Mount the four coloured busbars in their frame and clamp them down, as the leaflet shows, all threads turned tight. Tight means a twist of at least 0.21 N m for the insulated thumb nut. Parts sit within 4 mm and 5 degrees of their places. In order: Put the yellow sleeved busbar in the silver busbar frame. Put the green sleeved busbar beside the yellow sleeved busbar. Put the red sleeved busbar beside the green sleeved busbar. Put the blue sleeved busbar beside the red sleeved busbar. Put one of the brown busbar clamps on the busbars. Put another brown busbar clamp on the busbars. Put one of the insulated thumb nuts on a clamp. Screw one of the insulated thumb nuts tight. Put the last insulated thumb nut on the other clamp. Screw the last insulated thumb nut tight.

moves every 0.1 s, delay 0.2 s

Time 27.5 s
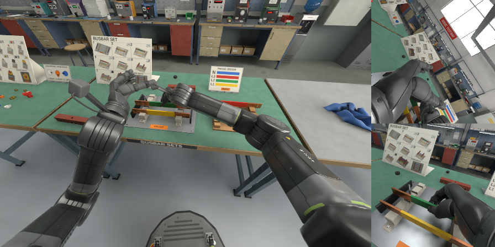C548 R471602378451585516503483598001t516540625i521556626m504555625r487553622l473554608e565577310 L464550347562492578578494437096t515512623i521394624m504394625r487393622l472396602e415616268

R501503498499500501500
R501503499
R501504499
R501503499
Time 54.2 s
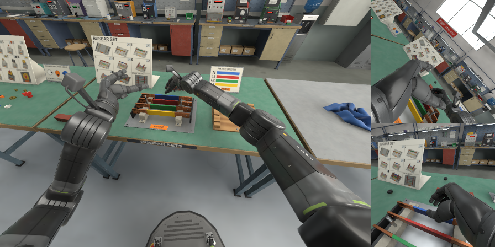C548 R477590400436575518509484598018t515530625i521563625m504563625r487564622l472566609e561571312 L454554348560513579579508439096t515510624i524397625m506396625r490460566l479461560e401609267

R539470480504505493500 L478506503494499518500t500494501i500501500l500500499
R542475478505506492500t500496500i500503500m500503500r500503500l500504500 L478506503494499518500t500498500
R543478478505506491500r500503500 L478506503494499518500t500497500i500502500m500502500
R543478478505506491500t500496500i500503500m500504500r500504500l500504500 L477506503493499518500t500490501i500507501m500507500r500499498l500500498
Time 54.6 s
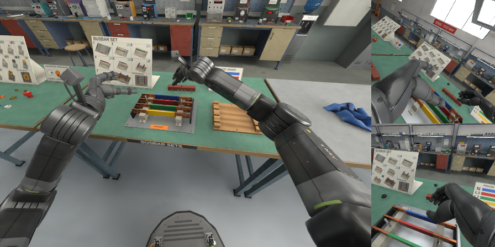C548 R492577393446579528515476596024t515527625i521567625m504566625r487567622l472569609e577566310 L444558350552535578575524439090t515504625i524399625m506399625r490460566l479461559e389600264

R543478478505506492500 L477507503493500518500t500499500i500503500m500504500r500499500l501500500
R543478478505506492500t500497500i500504500m500503500r500503500l500503500e531492488 L477506503493500517500t500493501i500502501m500504501r500500499e480477490
R543478478504506491500t500497500m501502500l500502500 L476507503493500517500t500504499i500498499m500501500r500500501l500500501
R543478478504507491500t500497500i500504500m501503500r500503500l500503500 L476507503492501517500t500501500i500499500
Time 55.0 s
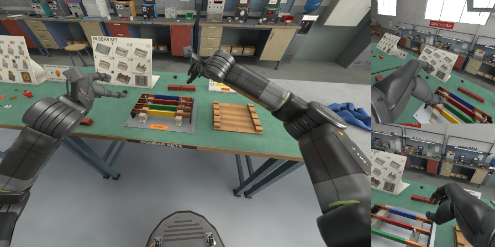C548 R511568384459582539521466592032t515523625i521570625m503570625r487571622l472573609e591562306 L433562352540555573568536436082t515500625i524404626m506404625r490460566l479461559e380591260

R544478478505507491500t500497500m500503500r500503500 L476508503492501517500t500492500i500505500m500506499r500500499l500500499
R543478479505506491500t500497500i500503500m500504500r500504500l500503500 L476507503492501517500t500499500i500502500m501503500r500500501l500500501
R543478479505506492500t500497500l500503500 L477507504492502517500t500499499i500503499
R543478478505506492500t500496500i499503500m500503500r500503500l500504500 L476508504492502517500t500501499i500502499m500501500r500500501l500500501
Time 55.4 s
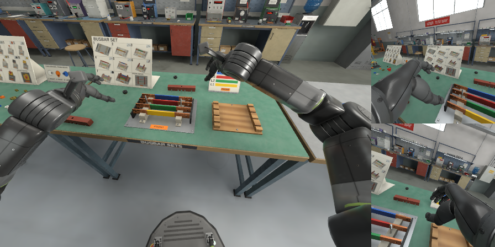C548 R529559376474583549525457587039t515520625i522574625m504574625r487575622l472576609e604557299 L422567353525572565556544430073t515496625i524407626m506408625r490460565l479461559e375583256

R543478478505507491500m500503500 L475508504491502517500i500503499
R543478479505507491500t500497500i500503500m500503500r500503500l500503500 L475509504491503516500t500493501i500503501m500506500r500500499l501500499
R542478479505506491500t500497500i500503500m500503500r500503500l500502500 L474509504491503516500t500499500i500502500m500501500
R541479479504506492500t500496500i500504500m500503500r500504500l500503500 L473509504491504516500t500498500i500503500m500501500
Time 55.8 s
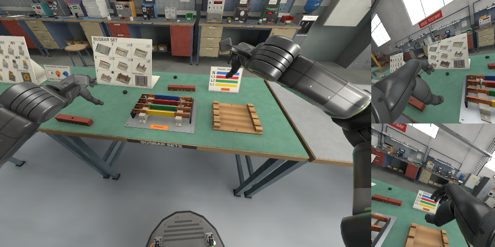C548 R548549367489581558527447580046t515516625i521577625m504578625r487578622l472580609e614553290 L410571355508584554542547422071t515496625i524409625m506410625r490460566l479461560e371577254

R537481481504506493500 L473509504491504516500t500490500i500507500m500504500r500500498l500500499
R531484484504505494500m500502500l500502500 L473510504490504515500t500499500i500502500m500504500r500500501l500500501
R522488489503503495500 L473510504490505515500t500498500i500503500m500502500r500500501l500500501
R514493493501502497500 L472510505490505515500t500490499i500508500m500507499r500500499l500500499
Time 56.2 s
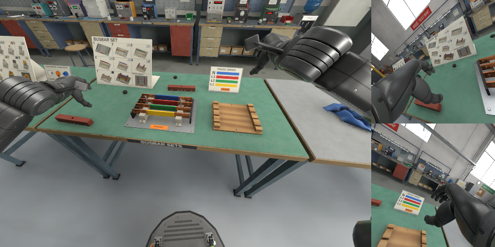C548 R564541360503578563527439574053t515513625i521581625m504581625r487581622l472583609e623550280 L398576357490590542526543414060t515489625i524415626m506414625r490460565l479461559e370573253

R507496496 L471511505490505515500t500498499i500503500m500503500r499500500l500500501
L471511505490506514500t500494500i500504500m500505500r500500499l500500499
L470512505489507514500t500503500i501500500m500501501r500500501l500500501
L470512505490507514500t500501500i500501500m500500501
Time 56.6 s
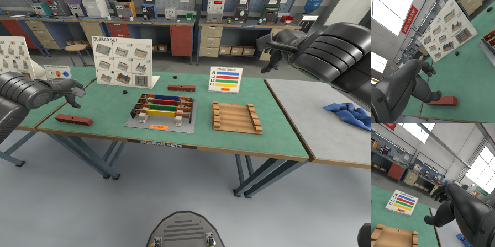C548 R568539358506577564527437573053t515513625i521581625m504581625r487581622l472583609e625549277 L384582359473592529510533406052t515486624i524419625m506418625r490460566l479461559e369571254

L469512505490507513500t500496500i500503500m500502500r500500499l501500500
L469512504489508513500t500499500i500501500m500502500r500500501
L468512504489508513500t500496500i500502500m500503499r499500500
L470515505490508512500t501487498i499507499m500508498r500500498l500500498
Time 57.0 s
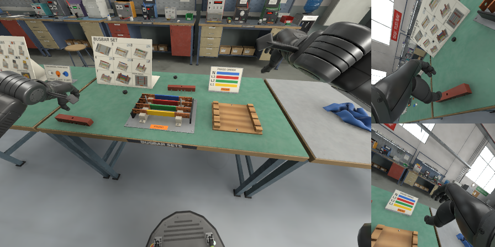C548 R568539358506577564527437573053t515513625i521581625m504581625r487581622l472583609e625549277 L370587361457589518494517402048t515484624i524421625m506421625r490460566l479461559e370570256

L472520504490507511500t500497500i500504500m500504500r500499500l500500501
L478523502492506509500t500492499i500505500m500504500r500500499l499500500
L488521501496503505500t499505501i500499500m500499501r500500501l500500501
L496516500499501502500
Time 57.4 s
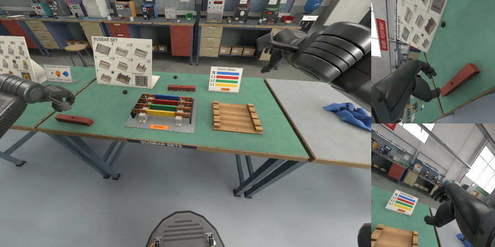C548 R568540358506577564527437573053t515513625i521581625m504581625r487581622l472583609e625549277 L358596363445583511482501402037t516477624i524426625m506426625r490459565l479461559e371571258

L500507499i500499500r500500501
hold
hold
hold
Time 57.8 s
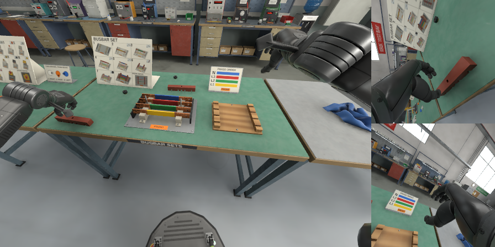C548 R568539358506577564527437573053t515513625i521581625m504581625r487581622l472583609e625549277 L357600363444582511481500402041t515481625i524425625m506425625r490460566l479461559e371572258

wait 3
L501497498
hold
hold
L501498499
hold
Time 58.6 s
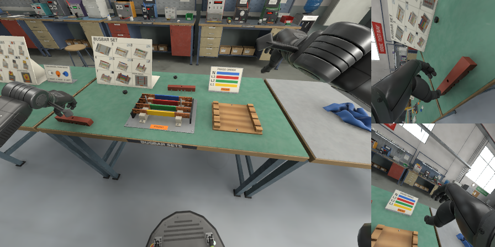C548 R568540358506577564527437573053t515513625i521581625m504581625r487581622l472583609e625549277 L357600363444582511481500402041t515481625i524425625m506425625r490460566l479461559e371572258

L501499499
L501507499e499499498
L501518498500500501500
L500524498
L500526498t500497500i500501500m500501500
L500523499t500494500i500505500m500505500
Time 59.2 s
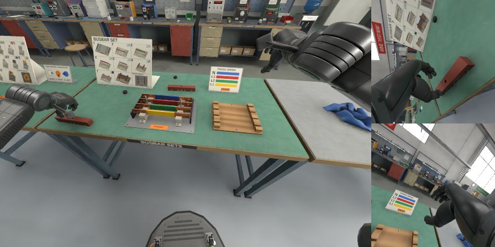C548 R568540358506577564527437573053t515513625i521581625m504581625r487581622l472583609e624549277 L357605362443582511481500402041t515481625i524425625m506425625r490460566l479461559e371573257

L501519499
L501510499t500495500i500505500m500505500
Lt500495500i500505500m500505500
Lt500495500i500499500m500505500
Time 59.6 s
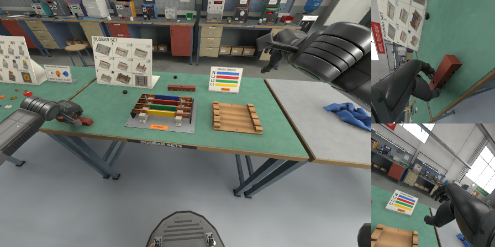C548 R568540358506577564527437573053t515513625i521581625m504581625r487581622l472583609e625549277 L357615362443582510481500402031t515476625i524430625m506430625r490460566l479461559e372576256

Lt500499500i500501500m500501500
L500499499t501491498i499504499m500503499r500500499
Lt502482495i499510498m500508497r500500497l500500498
Lt503474491i499513497m499513495l501500497
Lt502475491r500500497
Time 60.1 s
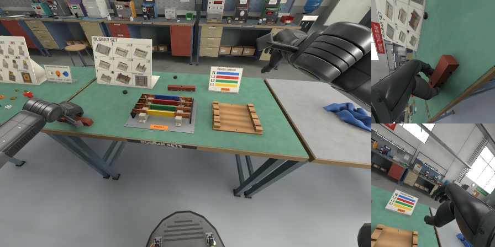C548 R568539358506577564527437573053t515513625i521581625m504581625r487581622l472583609e625549277 L357615362443582511481500402026t515472625i523432625m506432625r490460565l478461559e372576256

L501494499t502474491i498513496m499513495r500500497l501499497
L501482499t502475491
L500468500r500500497l500500498
L501456499m500513495r500500497l500500498
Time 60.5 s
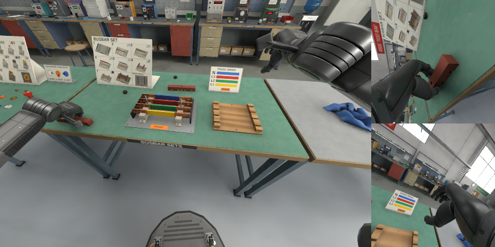C548 R568540358506577564527437573053t515513625i521581625m504581625r487581622l472583609e625549277 L357613362443582511481500402024t515472624i523432625m506432625r490460561l479460555e372575256

L501451499
L502452499r500499497l500499498
L502460499
L501470499
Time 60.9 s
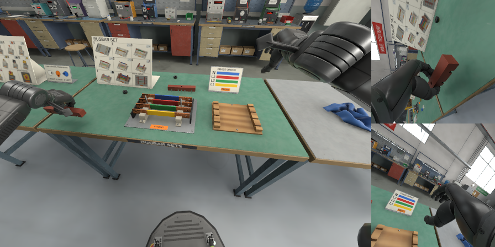C548 R568539358506577564527437573053t515513625i521581625m504581625r487581622l472583609e625549277 L357594362443582511481500402024t515472624i523432625m506432625r490460558l479460553e371570258

L501481499r500499499l500499499
L501490499
L501496499
Lr499499499
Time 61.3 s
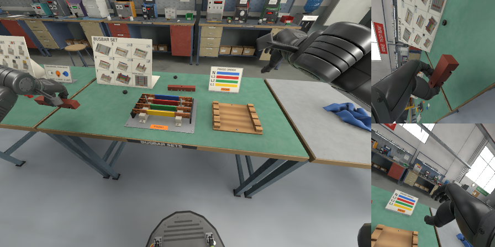C548 R568539358506577564527437573053t515513625i521581625m504581625r487581622l472583609e625549277 L357586362443582511481500402024t515472624i523432625m506432625r490459557l478459552e371567260

hold
B502501500
B509504500
B520509500
B532515500
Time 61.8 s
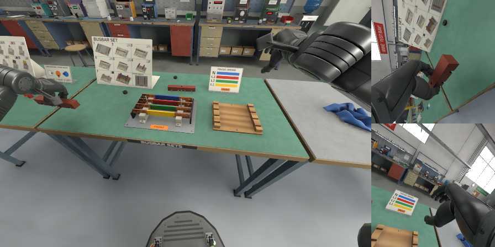C548 R568539358506577564527437573053t515513625i521581625m504581625r487581622l472583609e624550278 L357585363443582511481500402024t515472624i523432625m506432625r490458556l478458551e371568261

B542519500
B550523499
B555525499
B556526500
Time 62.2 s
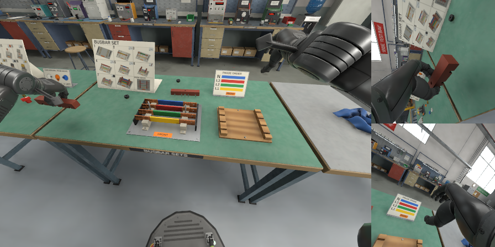C548 R568540358506577564527437573053t515513625i521581625m504581625r487581622l472583609e624550278 L357586363443582511481500402024t515472624i523432625m506432625r490458556l478458551e371568261

B556526500
B553525500
B547521500
Lt501475491i499513497r500499500 B540518500
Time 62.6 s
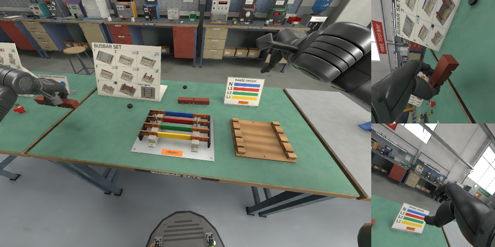C548 R568540358506577563527437573053t515513625i521581625m504581625r487581622l472583609e625549276 L357586362443582510481500402024t515472624i523432625m506432625r490458556l478458551e372567259

B530514499
B519509499
hold
hold
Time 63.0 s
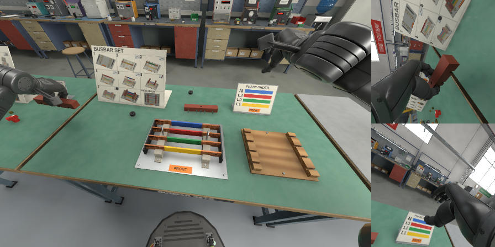C548 R569540357506577563527437573053t515513625i521581625m504581625r487581622l472583609e626549275 L357586361444582510481500402024t515472624i524432626m506432625r490457556l478458551e372567258

hold
L501498500
hold
hold
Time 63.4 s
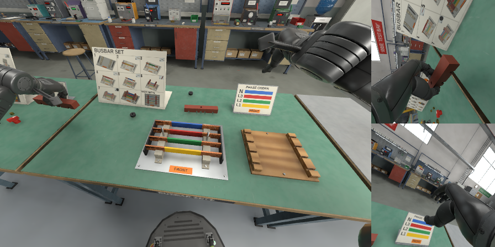C548 R568539358506577564527437573053t515513625i521581625m504581625r487581622l472583609e624549277 L357585362443582511481500402024t515472624i524432626m506432625r490457556l478458551e371567261

hold
hold
hold
hold
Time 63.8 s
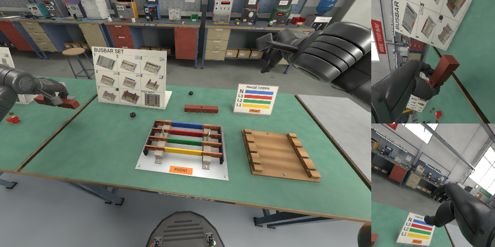C548 R568540358506577564527437573053t515513625i521581625m504581625r487581622l472583609e625549277 L357586362443582511481500402024t515472624i524432626m506432625r490457556l478458551e372567260

L503498499
L514498497500503500500
L527498493500507500500
L539497489500510500500
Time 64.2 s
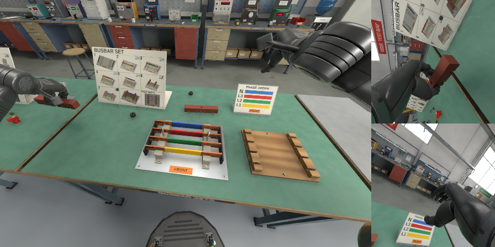C548 R568539358506577564527437573053t515513625i521581625m504581625r487581622l472583609e625549277 L359586362444582512480500402024t515472624i524432626m506432625r490457556l478458551e371568259

L548497487500512500500
L552497487500513500500
L554498487500514500500
L554498487500514500500
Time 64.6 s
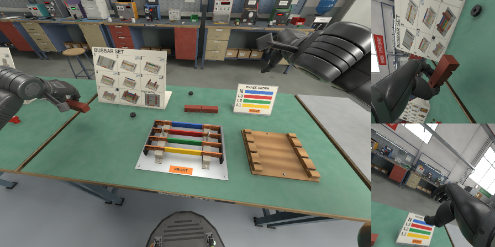C548 R568539358506577564527437573053t515513625i521581625m504581625r487581622l472583609e625549277 L378586358446582521463500407024t515472624i524432626m506432625r490457556l478458551e370568256

L554498487500514499500
L554498486500514499500
L554498486500514500500e503502507
L553498487500514500500e505502511
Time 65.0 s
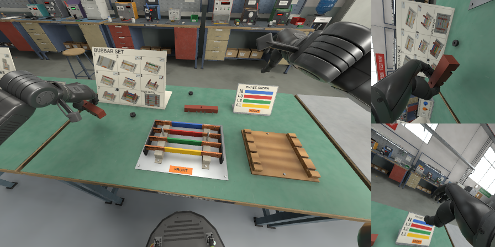C548 R568540358506577564527437573053t515513625i521581625m504581625r487581622l472583609e625549277 L401586353452581532445500417024t515472624i524432626m506432625r490457556l478458551e370570256

L553498487500514500500e507505513
L553498487499514500500e510506517
L554498486499514500500e512507520
L554498487500514499500e513507521
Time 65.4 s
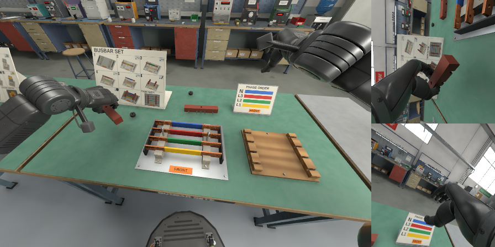C548 R568540358506577564527437573053t515513625i521581625m504581625r487581622l472583609e624549277 L424586348459581541429500430024t515472624i524432626m506432625r490457556l478458551e373572262

L553499487500513499500e515507522
L552498487500513500500
L552498486500514500500
L552498487500514500500
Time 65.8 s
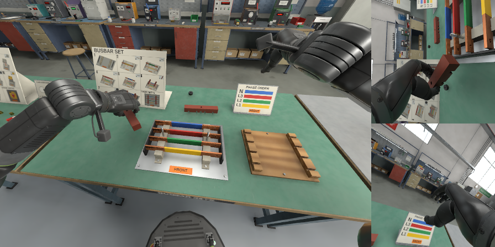C548 R568540358506577564527437573053t515513625i521581625m504581625r487581622l472583609e624549277 L448586343468582549416500446024t515472624i524432626m506432625r490457556l478458551e380575272

L553498487500514499500
L553498487500514499500
L552498487500514500500
L552498487501514500500
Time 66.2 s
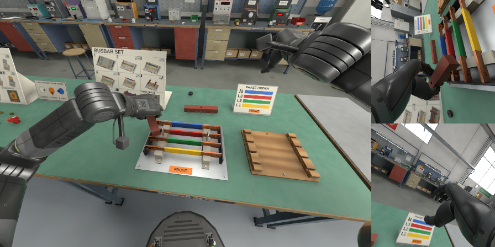C548 R568540358506577564527437573053t515513625i521581625m504581625r487581622l472583609e624549277 L471586338479582554407500464024t515472624i524432626m506432625r490457556l478458551e391577283

L552498487500514500500
L552498487500514499500
L552498487500514499500
L551498487500514499500
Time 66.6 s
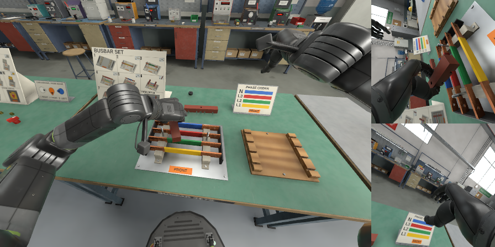C548 R568540358506577564527437573053t515513625i521581625m504581625r487581622l472583609e624549277 L494586333491582557401500485024t515472624i524432626m506432625r490457556l478458551e405578294

L550497487500514500500
L547498488501513500500
L539500490501511499500
L526504493500507499500
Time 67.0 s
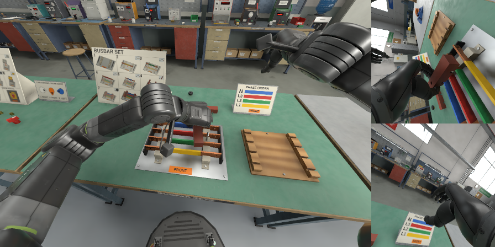C548 R568540358506577564527437573053t515513625i521581625m504581625r487581622l472583609e624549277 L516586328502582558400499505024t515472624i524432626m506432625r490457556l478458551e421578301

L513508495500504499500
L504506497
hold
hold
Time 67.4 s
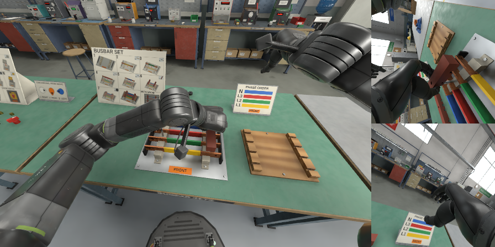C548 R568540358506577564527437573053t515513625i521581625m504581625r487581622l472583609e624549277 L524589326507582558401500512024t515472624i524432626m506432625r490457556l478458551e427580301

hold
hold
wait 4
L497499499
hold
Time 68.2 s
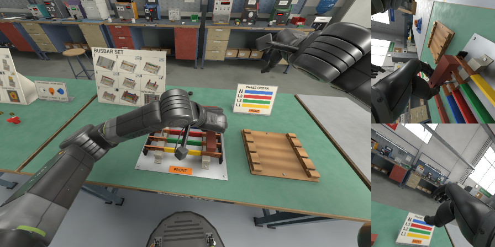C548 R568540358506577564527437573053t515513625i521581625m504581625r487581622l472583609e624549277 L524589326507581558401500512024t515472624i524432626m506432625r490457556l478458551e427580301

hold
hold
L499499498
L498501498499500500500
L496503499498501500500
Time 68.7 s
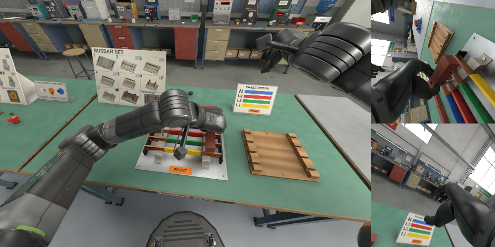C548 R568540358506577564527437573053t515513625i521581625m504581625r487581622l472583609e624549277 L524589326507581558401500512024t515472624i524432626m506432625r490457556l478458551e426580301

L496503500498501499500
L497503499498501499500
L498503499
L498504499
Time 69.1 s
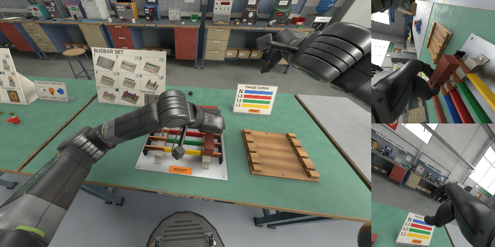C548 R568540358506577564527437573053t515513625i521581625m504581625r487581622l472583609e624549277 L523591326508583555401501513024t515472624i524432626m506432625r490457556l478458551e425581300

L499504499
L499504498t500476492i499513496
L499504499
L499504499
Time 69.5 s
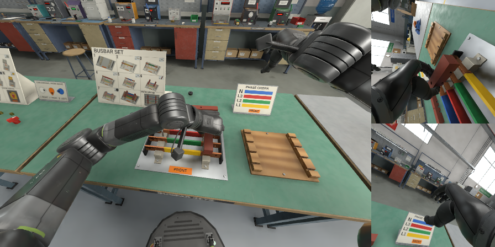C548 R568540358506577564527437573053t515513625i521581625m504581625r487581622l472583609e624549277 L522593326509583555401501513024t515472624i524432626m506432625r490457556l478458551e424583300

L499504499
L498505499
L498504499t502475491
L499504499
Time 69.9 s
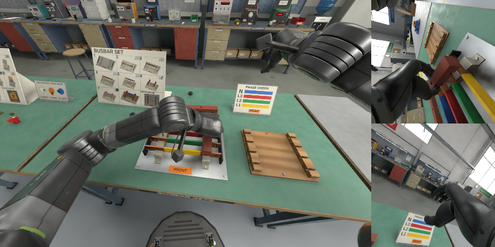C548 R568540358506577564527437573053t515513625i521581625m504581625r487581622l472583609e624549277 L522596326509583555401501514024t514472624i524433625m506432625r490457556l478458551e423584299

L499504499
L499504499
L498504498
L498504498
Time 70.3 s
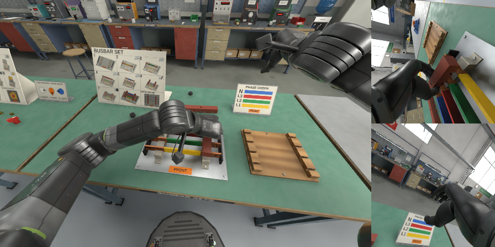C548 R568540358506577564527437573053t515513625i521581625m504581625r487581622l472583609e624549277 L523599326509583555401501513024t514472624i524433625m506432625r490457556l478458551e423586298

L499504499t503475491
L499505499
L499507499
L499498499
